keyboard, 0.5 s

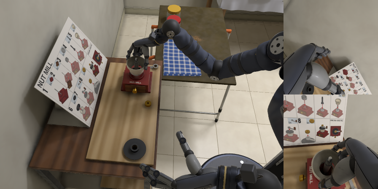R -29 750 754, -25 91 -34, -81 0 59, 60, tips 14 -5 124, 15 95 126, 6 45 62, -10 43 56, -22 42 50. L 47 538 233, -60 9 80, 75 -29 59, 96, tips 15 12 123, 21 -106 124, 4 -106 125, -13 -107 122, -28 -104 102. Base. Camera 900, -1 80 61, 100 1 0

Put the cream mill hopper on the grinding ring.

R> f11 s1 x15
